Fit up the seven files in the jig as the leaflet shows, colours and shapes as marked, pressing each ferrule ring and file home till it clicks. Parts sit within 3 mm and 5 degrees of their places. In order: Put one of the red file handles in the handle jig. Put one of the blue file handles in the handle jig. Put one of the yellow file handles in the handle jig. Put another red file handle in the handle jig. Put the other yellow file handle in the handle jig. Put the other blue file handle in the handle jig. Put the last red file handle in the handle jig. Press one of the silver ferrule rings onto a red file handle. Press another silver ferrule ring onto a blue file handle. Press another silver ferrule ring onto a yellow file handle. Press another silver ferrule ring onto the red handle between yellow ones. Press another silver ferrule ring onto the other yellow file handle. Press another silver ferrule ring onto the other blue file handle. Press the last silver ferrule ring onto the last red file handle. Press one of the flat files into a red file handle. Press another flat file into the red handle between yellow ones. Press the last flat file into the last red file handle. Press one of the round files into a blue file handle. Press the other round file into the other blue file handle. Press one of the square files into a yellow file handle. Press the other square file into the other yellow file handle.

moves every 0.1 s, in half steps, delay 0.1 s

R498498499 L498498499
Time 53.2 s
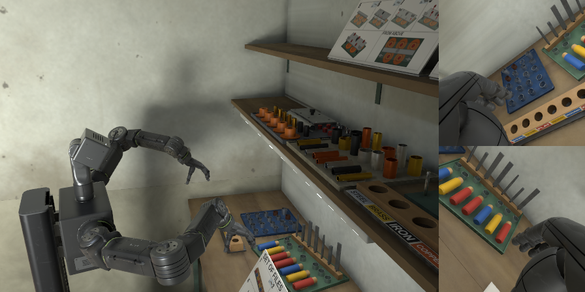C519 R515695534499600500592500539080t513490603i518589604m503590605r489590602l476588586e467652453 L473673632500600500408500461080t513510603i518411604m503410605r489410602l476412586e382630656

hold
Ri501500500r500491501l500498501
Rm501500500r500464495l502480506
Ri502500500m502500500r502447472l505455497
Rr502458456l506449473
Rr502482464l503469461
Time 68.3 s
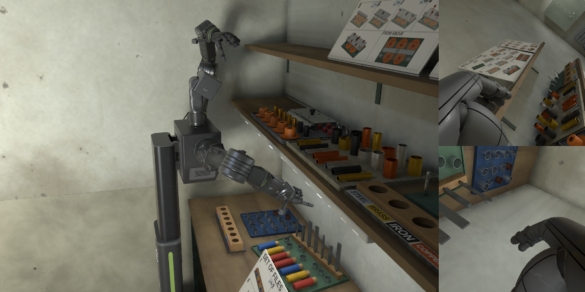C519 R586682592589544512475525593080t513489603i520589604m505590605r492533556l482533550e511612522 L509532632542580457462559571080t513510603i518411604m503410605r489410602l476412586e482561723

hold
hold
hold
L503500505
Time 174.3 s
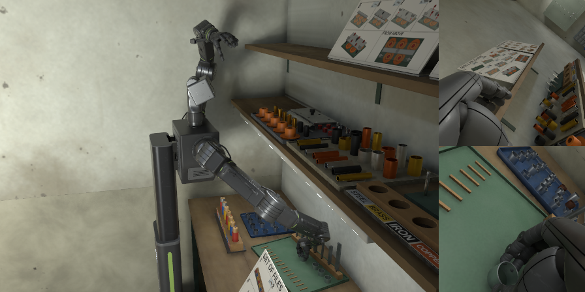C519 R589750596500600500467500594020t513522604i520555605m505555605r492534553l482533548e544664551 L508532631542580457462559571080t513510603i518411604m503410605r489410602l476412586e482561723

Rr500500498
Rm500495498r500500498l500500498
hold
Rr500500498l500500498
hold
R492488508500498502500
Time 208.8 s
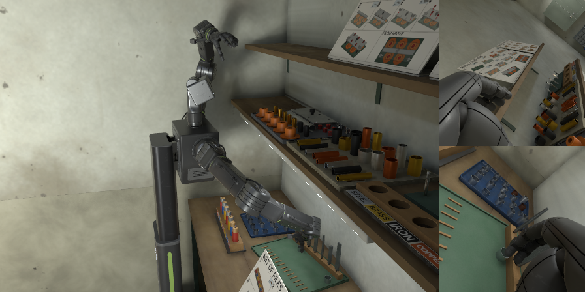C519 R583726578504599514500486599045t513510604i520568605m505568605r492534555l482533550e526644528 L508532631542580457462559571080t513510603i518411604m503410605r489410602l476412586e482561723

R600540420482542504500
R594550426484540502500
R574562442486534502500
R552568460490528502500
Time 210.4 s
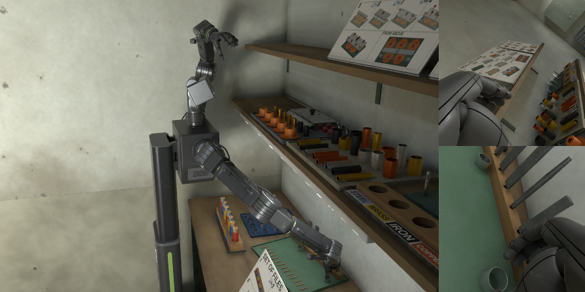C519 R606746560504600501533498594034t513516604i520562605m505563605r492534555l482533550e539660543 L508532631542580457462559571080t513510603i518411604m503410605r489410602l476412586e482561723

R498522502t500503500i500496500m500496500
Rt499503500i500496500m500496500
Rt499503500i500496500m500496500
Rt500503500i500496500m500496500
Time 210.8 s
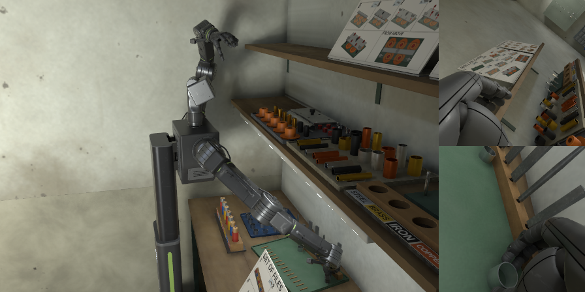C519 R606750560504600501533498594025t513519604i520557605m505558605r492534555l482533550e540664547 L508532631542580457462559571080t513510603i518411604m503410605r489410602l476412586e482561723

Rt500504500i500496500m500496500
Rt500499500i500498500m500495500
Rt500503500m500499500
Rt501509498i500498499m500498499r500500498l500500498
Rm500499499
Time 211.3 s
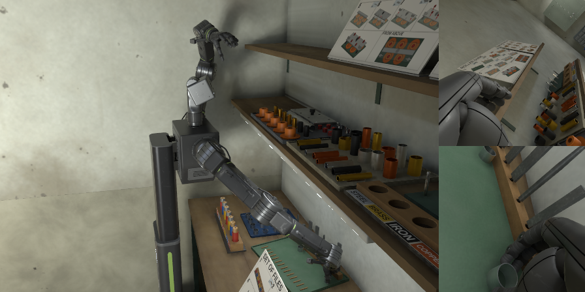C519 R606750560504600501533498594023t512519605i520554605m505554606r492534555l482533550e540664547 L508532631542580457462559571080t513510603i518411604m503410605r489410602l476412586e482561723

R496498502t501509498i499496499m500496498r500500498
Ri499495499r500500498l501500498
R496496502r500500498
Rr500500498l500500498
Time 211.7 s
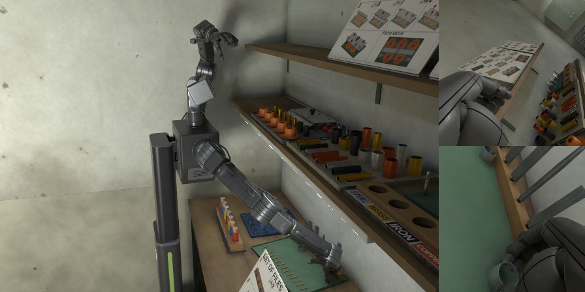C519 R606750560504600501533498594021t513521604i520555605m505555605r492534552l482533548e540664547 L508532631542580457462559571080t513510603i518411604m503410605r489410602l476412586e482561723

Rr500500498l500500498
Rr500500498
Rt500509498i499495499r500500498l500501498
R492488506500498500500m500495499r500501498
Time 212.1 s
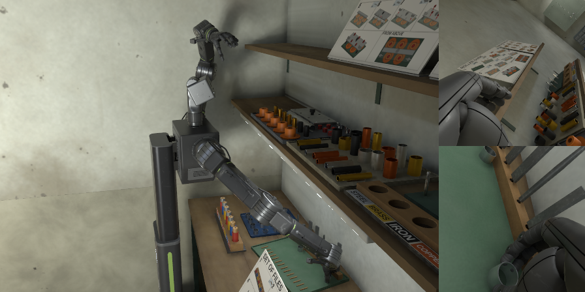C519 R606750560504600501533498594021t513521604i520555605m505555605r492534550l482533545e540664547 L508532631542580457462559571080t513510603i518411604m503410605r489410602l476412586e482561723

R484472514500494502500
R462460528502484502500
R438460546504474504500
R414468562506464506500t501509498r500501499l500501499
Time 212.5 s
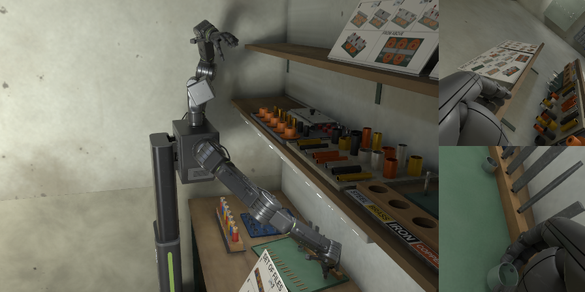C519 R603746563503600501529498596020t512521604i520555605m505555605r492535548l482534544e538661543 L508532631542580457462559571080t513510603i518411604m503410605r489410602l476412586e482561723

R400474574508458508500
R394476580508454508500
R392474582508452508500
R390474582506452506500
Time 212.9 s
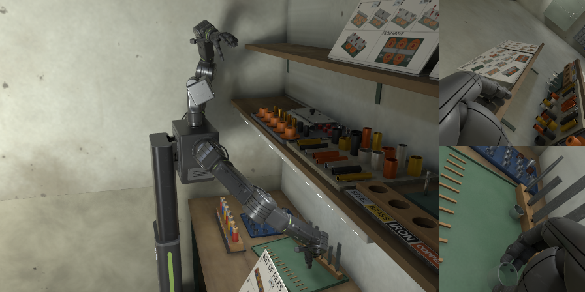C519 R587742574499600505506495600020t512521604i520555605m505555605r492536547l482535543e533655535 L508532631542580457462559571080t513510603i518411604m503410605r489410602l476412586e482561723

R390472582506452504500
R390470584504452502500
R390468586504452500500
R392468586502452500500
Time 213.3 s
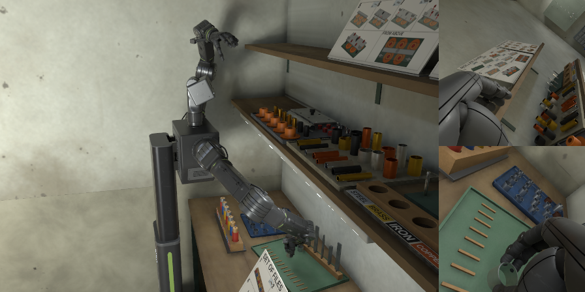C519 R569737588496600507479493597020t512521604i520555605m505555605r492536547l482535543e530652532 L508532631542580457462559571080t513510603i518411604m503410605r489410602l476412586e482561723

R392466586502452498500
R392466586502452498500
R392464586502452496500e518500512
R392464586500452496500e524508520
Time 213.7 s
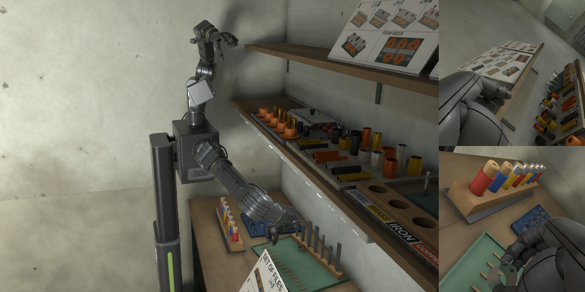C519 R552732602495600506453493588020t512521604i520555605m505555605r492536547l482535543e529651531 L508532631542580457462559571080t513510603i518411604m503410605r489410602l476412586e482561723

R394464586500452496500e532514528
R392464586500452496500
R394466586500452496500
R394466586500452494500
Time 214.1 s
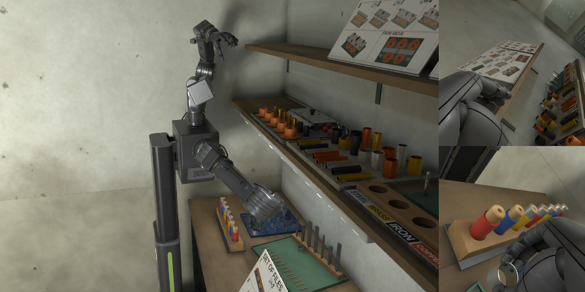C519 R535726616497600504431494572020t512521604i520555605m505555605r492536547l482535543e534652535 L508532631542580457462559571080t513510603i518411604m503410605r489410602l476412586e482561723

R396468584500454494500
R402476578502456496500
R414486568502462496500
R436494550500472498500
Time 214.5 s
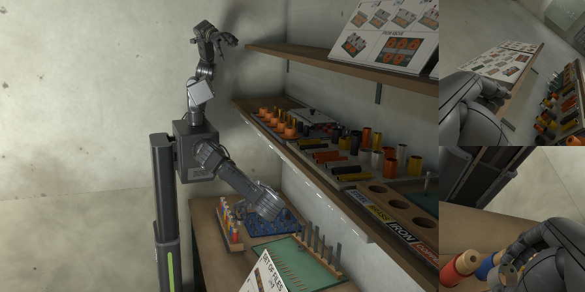C519 R518722629499600504414497551020t512521604i520555605m505555605r492536547l482535543e542659546 L508532631542580457462559571080t513510603i518411604m503410605r489410602l476412586e482561723

R460498530500484498500
hold
hold
hold
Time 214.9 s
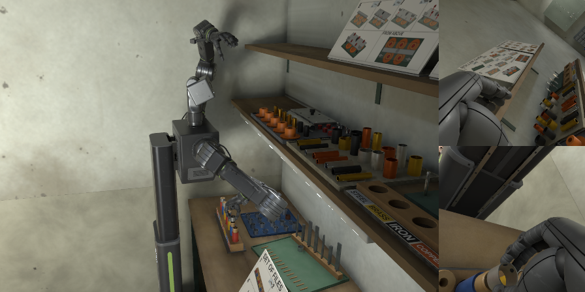C519 R512721635500600504410498543020t512521604i520555605m505555605r492536547l482535543e546665554 L508532632542580457462559571080t513510603i518411604m503410605r489410602l476412586e482561723

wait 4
R498500500
hold
hold
R498506500496500500500
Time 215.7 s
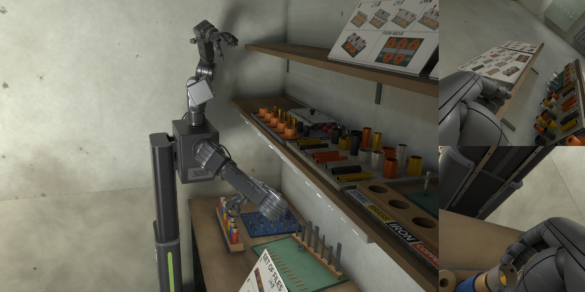C519 R512721634500600504410498543020t512521604i520555605m505555605r492536547l482535543e546665554 L508532631542580457462559571080t513510603i518411604m503410605r489410602l476412586e482561723

R500512498494500500500
R498522498
R498528500
R498532500
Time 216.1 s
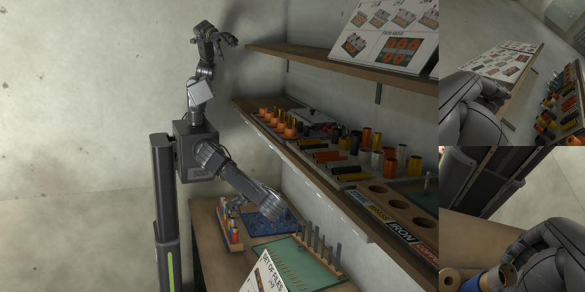C519 R512724634499600501410499543020t512521604i520555605m505555605r492536547l482535543e546665555 L508532631542580457462559571080t513510603i518411604m503410605r489410602l476412586e482561723

R498530500
R498520500500500500500
hold
hold
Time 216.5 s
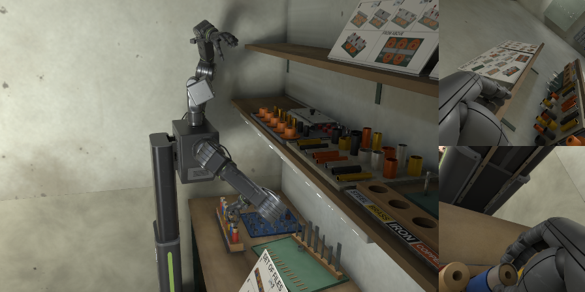C519 R512728634499600501410499543020t512521604i520554605m505555605r492536547l482535543e545667556 L508532631542580457462559571080t513510603i518411604m503410605r489410602l476412586e482561723

hold
R498504500t502520494i499490497m500490495r499500501l500500501
Rt504534485i498482493m499483491
R498506500t506543476i497477490m499478488
R498508502r500500499
R498512502t507542476m500478488r500501499l500500499
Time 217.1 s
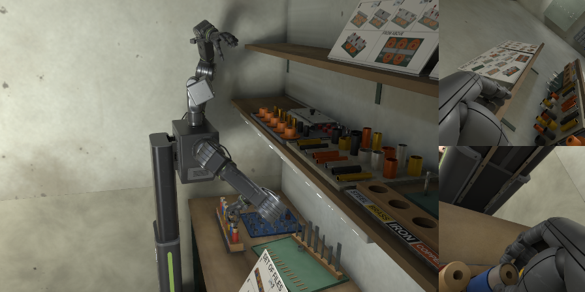C519 R512729634499600501410499543018t512523604i520553605m504554604r491536548l482535544e545668556 L508532631542580457462559571080t513510603i518411604m503410605r489410602l476412586e482561723

R498518500i498477489
R500524500
R500526500t506543475m499479489
R500528500
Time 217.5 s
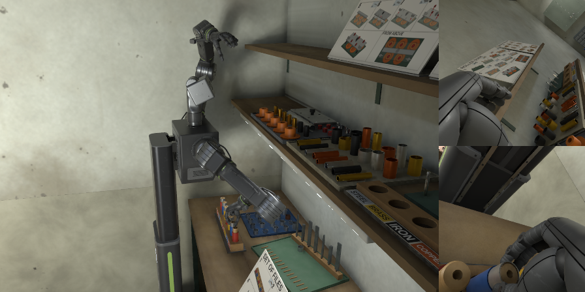C519 R512729634499600502410498543018t513522604i520553605m505554604r491536547l481535543e545668556 L508532631542580457462559571080t513510603i518411604m503410605r489410602l476412586e482561723

R498526498
R498522498
hold
hold
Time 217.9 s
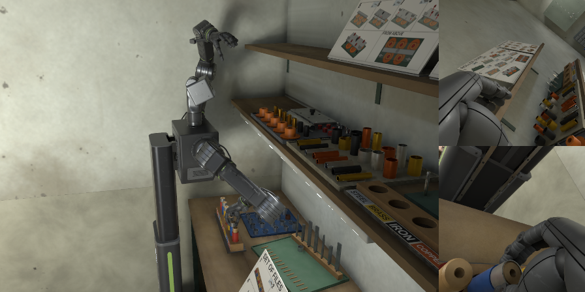C519 R512731635499600502410498543018t510522604i520552604m507554604r491536547l481535543e544668556 L508532631542580457462559571080t513510603i518411604m503410605r489410602l476412586e482561723

R500510500t504525491i498489496m498489496
R500502500t500501500i500500501m500500501e506496506
R500498500t500499500i500501500m500501500
R498498502t500499500i500502500m501502500
R498496502t500499500i500502500m501502500
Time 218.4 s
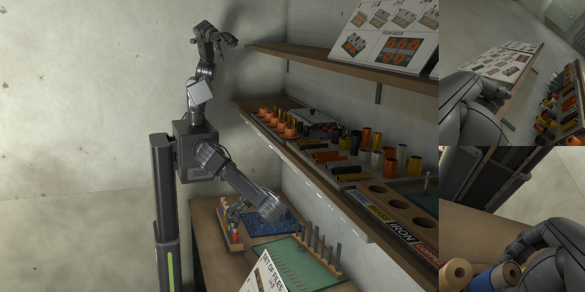C519 R512731634499600501410499543022t510519604i521553605m507555604r491536547l481535543e545668556 L508532631542580457462559571080t513510603i518411604m503410605r489410602l476412586e482561723

R498494500t500498500i500502500m500503500
R498478500500502500500t501492499i500509500m500509500r500498502l501499502
R502462498502506498500t502490500i499514501m499512501r500499502l501498503
R526454492508516500500t502493500i499510500m499509501r500498505l501499504
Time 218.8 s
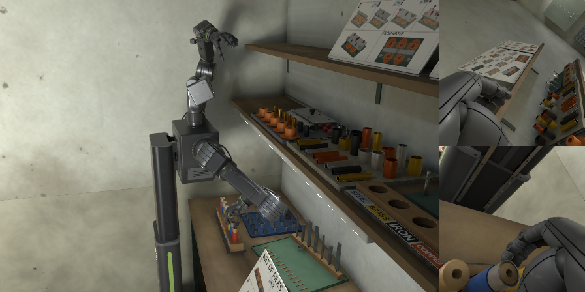C519 R512729635499600501410499543033t511514604i521560605m507561604r491535548l482534544e545668556 L508532631542580457462559571080t513510603i518411604m503410605r489410602l476412586e482561723

R554456482516524500500t501498500i499505500r500500504
R588468472522532502500t501500500m499501500r500500502l500500502
R612480464526536504500r500500502
R628492460526540504500l500500501
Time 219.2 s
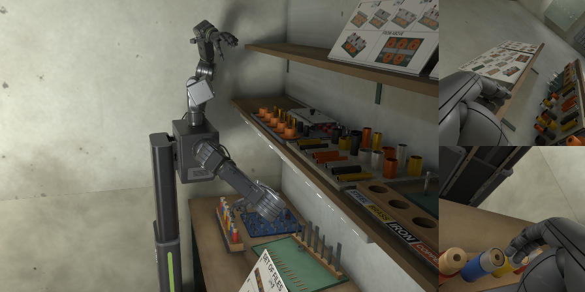C519 R522722632499599510417494555045t512510604i520568605m506568605r491535552l482533547e543661548 L508532632542580457462559571080t513510603i518411604m503410605r489410602l476412586e482561723

R634500458526540502500r500500502l500500501
R634506460522536500500l500500501
R634512460516534496500r500500501l500500501
R634516460508530494500
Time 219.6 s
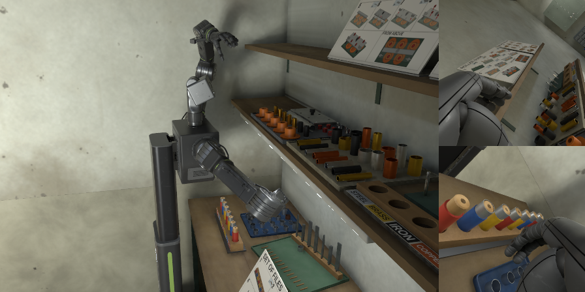C519 R544722626501597524431483570045t512510604i520568605m506568605r491534554l482533549e536655538 L508532631542580457462559571080t513510603i518411604m503410605r489410602l476412586e482561723

R632520458502530492500r500499501l501500501e506498504
R630526460494526490500e516502514
R626534462490526488500e522506522
R620548466488528486500
